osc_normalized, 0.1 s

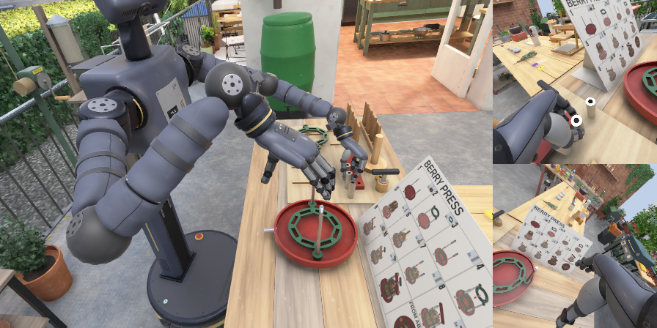R 538 -290 387, 0 0 -100, 100 0 0, 96, tips 15 -12 123, 21 106 124, 4 106 125, -13 107 122, -28 104 102. L 672 148 65, -14 -40 -91, -94 33 1, 8, tips 15 -29 124, 16 -59 125, 6 -44 71, -10 -40 62, -21 -40 56. Base. Camera 598 -703 745, -28 75 -59, 95 28 -10

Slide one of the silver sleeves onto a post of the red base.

[0.000, 0.000, 0.000, 0.000, 0.000, 0.000, -1.00, 0.000, 0.000, 0.000, 0.000, 0.000, 0.000, 0.000, 0.000, 0.000, 0.000, 0.000, 0.000, 0.000, 0.000, 0.000, 0.000, 0.000, 0.000, 0.000, 0.000, 0.000, 1.00, 0.000, 0.000, 0.000, 0.000, 0.000, 0.000, 0.000, -0.001, -0.007, 0.000, 0.000, -0.014, 0.000, -0.004, -0.006, 0.000, 0.000, 0.000]
